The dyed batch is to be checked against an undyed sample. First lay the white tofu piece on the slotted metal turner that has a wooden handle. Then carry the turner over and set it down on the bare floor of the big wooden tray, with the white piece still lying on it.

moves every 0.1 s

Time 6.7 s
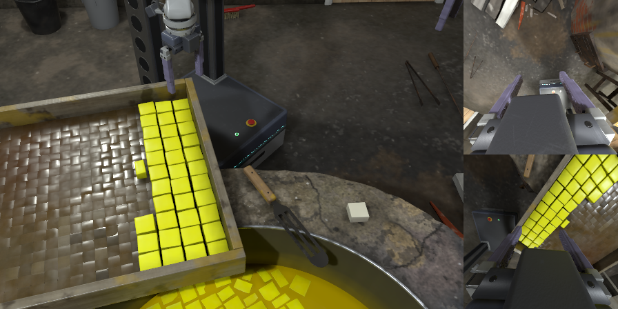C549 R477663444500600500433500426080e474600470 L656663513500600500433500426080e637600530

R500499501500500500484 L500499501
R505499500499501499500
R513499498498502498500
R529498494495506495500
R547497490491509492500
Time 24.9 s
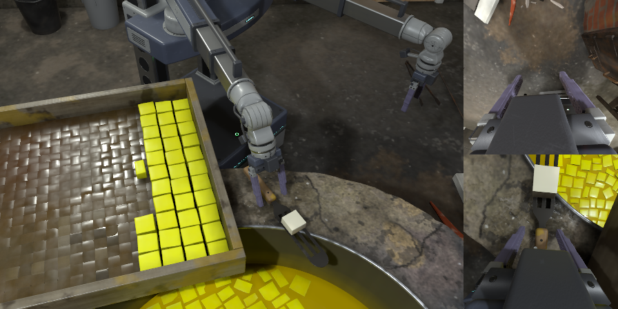C549 R533735410520592467414500448066e511677454 L656740513500600500433500426080e638677530

hold
hold
R500499500500500500460
R500499500500500500460
R500499501500500500460
hold
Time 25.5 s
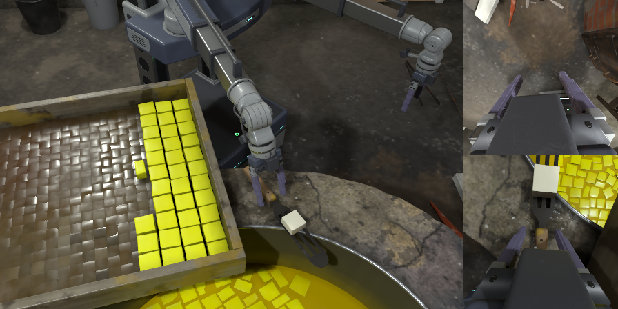C549 R533735410520592467414500448057e511677454 L656740513500600500433500426080e638677530

R500499501499500500460
R500499500499500500460
R500499500500500500460
R500499500500500500466
hold
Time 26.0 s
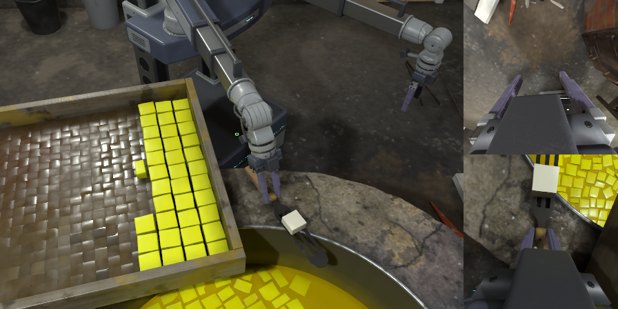C549 R533735410520592467414500449027e511677454 L656740513500600500433500426080e638677530

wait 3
R500498500499500499500
R500497500498500498500
R500496500497500498500
R500495500496500498500
hold
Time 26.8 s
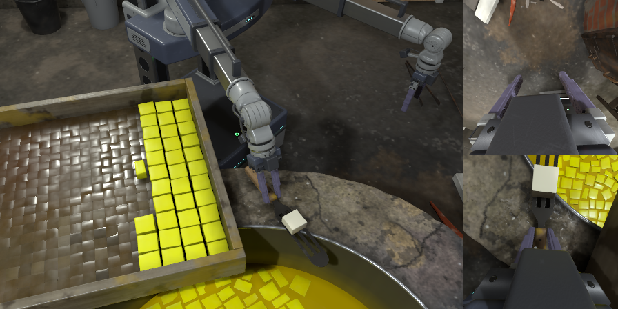C549 R533735410521591465414500449027e510677455 L656740513500600500433500426080e638677530

hold
R500498500
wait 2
R500496501 L499497501
R500491501e499493501 L499492501e500493500
R500483501e499485501 L499484501e500485500
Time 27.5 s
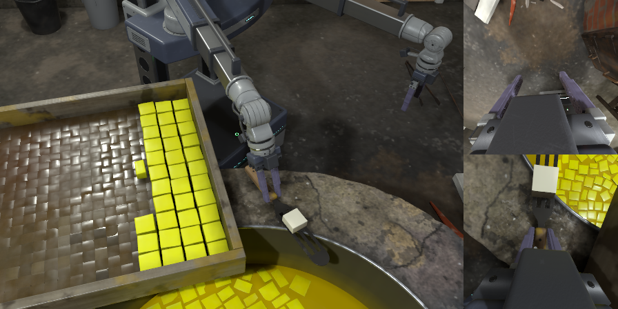C549 R533733410522591464414500449027e510676456 L656739513500600500433500426080e637676530

R500474500e498479502 L500475500e500479500
R500467500e497475504 L500468500e500475500
R499465501e497474505 L500466501e500474500
R499466501e497475504 L500467501e500475500
R500467501e499475502 L500467501e500475500
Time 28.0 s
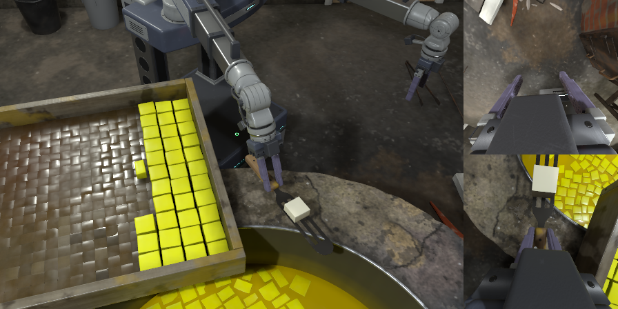C549 R533721410523590462414500449027e509665457 L656728513500600500433500426080e637665530

R500467500e499475501 L500467500e500475500
R500468501e499475501 L500467501e500475500
R500468501e499475502 L500467501e500475500
R500470501e500475500 L500469501e500475500
R500476501e501477497 L500475501e500477500
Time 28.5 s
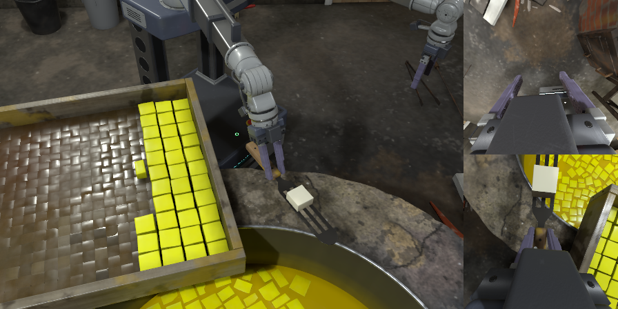C549 R533708410522590463414500449027e509652457 L656714513500600500433500426080e638652530

hold
R500494500
hold
hold
hold
R494497502
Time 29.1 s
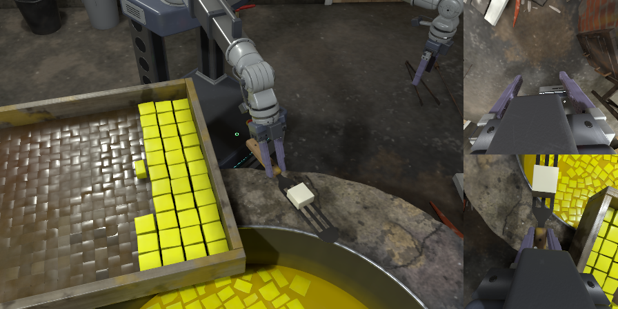C549 R533706410522591464414500449027e510649456 L656712513500600500433500426080e638649530

R487497503499501499500
R474497504499502499500
R462497505499503500500
R451498507499504500500
R444498508500505500500
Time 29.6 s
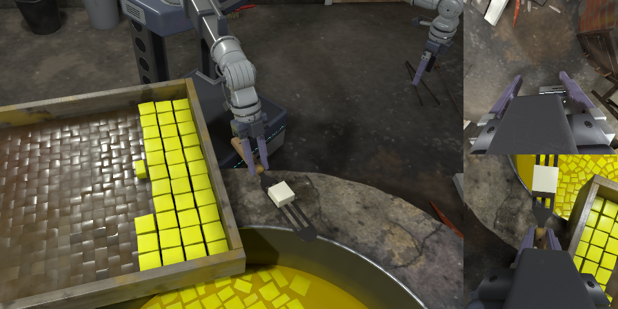C549 R520706411521590462413500451027e499649459 L656712513500600500433500426080e638649530

R441498508500505500500
R440498508500505500500
R440498508500505500500
R441498508500505500500
R441499508500505501500
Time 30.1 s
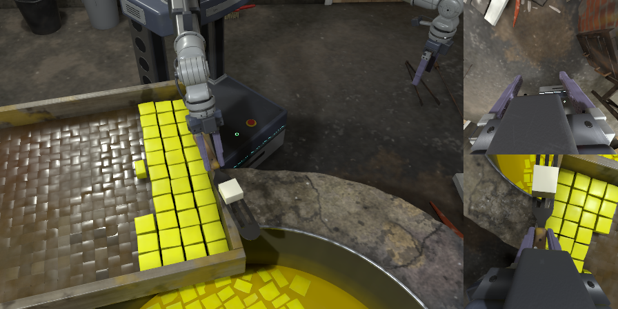C549 R491706414518590462409501459027e477649463 L656712513500600500433500426080e638649530

R441499508500505501500
R441499509500505501500
R440498508500505500500
R441498508500505500500
R440499508500505500500 L500499500
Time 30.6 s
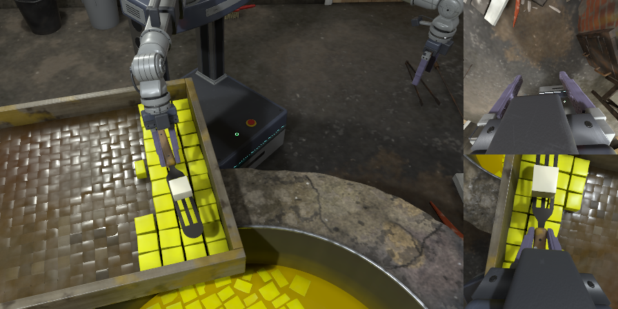C549 R463706417515591461406501466027e455649466 L656712513500600500433500426080e638649530

R441499509500505501500
R441499509500505501500
R441499508501505501500
R440499508501505500500 L500499501
R441499508501505500500
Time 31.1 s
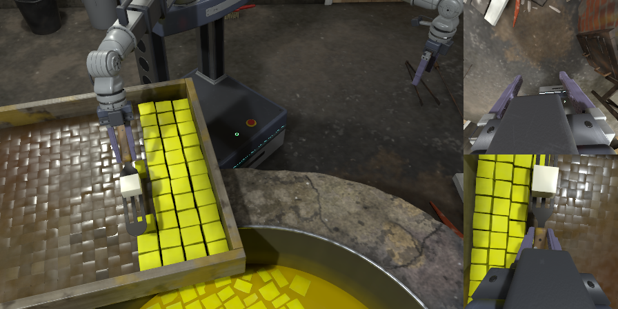C549 R435707420511592462404500474027e434649468 L656712513500600500433500426080e638649530

R441499509501505501500
R442499508501505501500
R443499508501505501500
R450499507
R459499506500503501500
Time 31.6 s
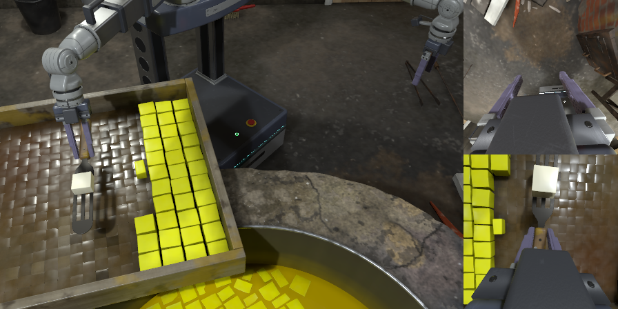C549 R407707423508593463402501481027e413649469 L656712513500600500433500426080e638649530

R472498504500502500500
R483498503500502500500
R493498502
hold
R500498501
